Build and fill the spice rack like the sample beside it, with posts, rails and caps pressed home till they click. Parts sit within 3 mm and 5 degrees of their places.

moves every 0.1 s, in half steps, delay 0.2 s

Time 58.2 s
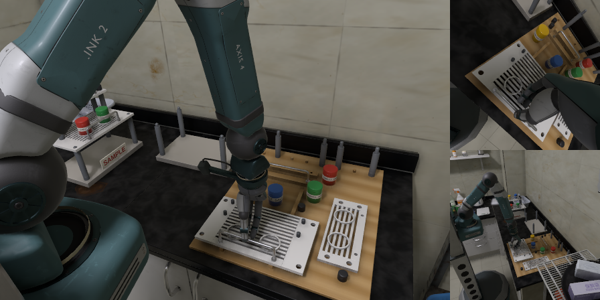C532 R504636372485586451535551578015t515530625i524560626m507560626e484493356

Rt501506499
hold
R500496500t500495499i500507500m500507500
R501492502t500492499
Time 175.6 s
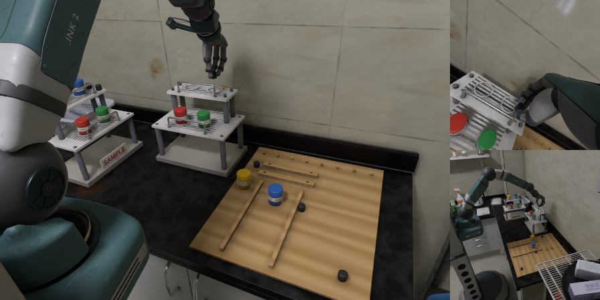C532 R485578479487599506549501587012t515531624i524559625m507559625e455490373

R390494546501482502500
R407512539500484500500
R428526530500488500500t501512496i499494498m500495498
R454534519t501510497
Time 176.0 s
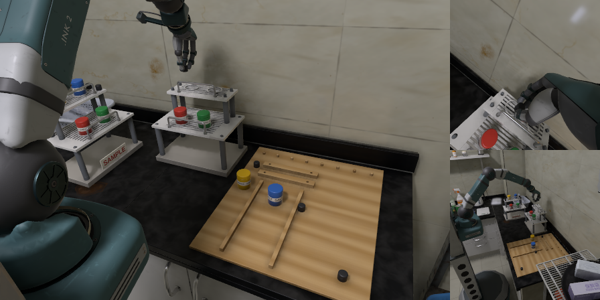C532 R465575487487599504538501593012t515531624i524559625m506558625e448492377

R477532509501498502500i499495498
R491518501
R497506500m500496499
R500500500
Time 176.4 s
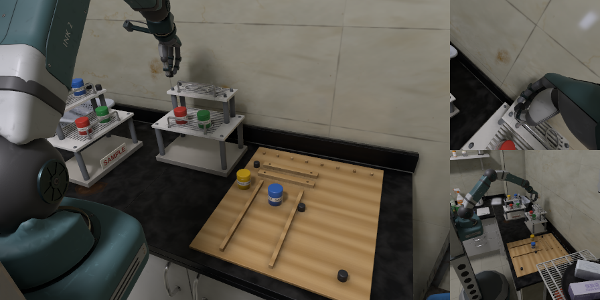C532 R452581493486599503531502595012t516531624i524559625m506558625e444496381

hold
hold
R503514500500498500500
R504526502499498498500
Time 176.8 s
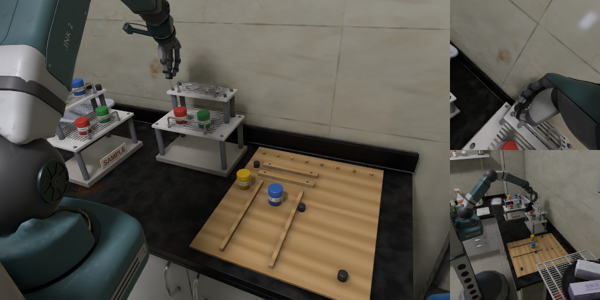C532 R452582493486599503531501595012t516532624i524559625m506558625e444496382

R504528502
R501522502
R500520500
R500520500
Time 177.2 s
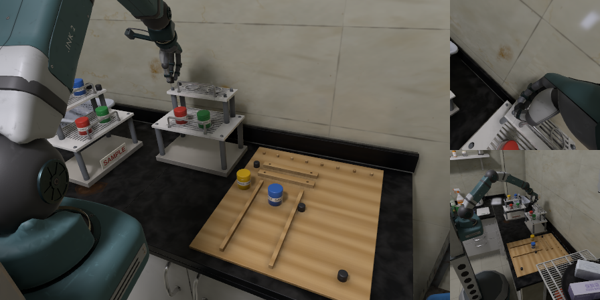C532 R452586493486599502530502595012t516532624i524559625m506558625e445498383

R500520500
R502518499
R502512499
hold
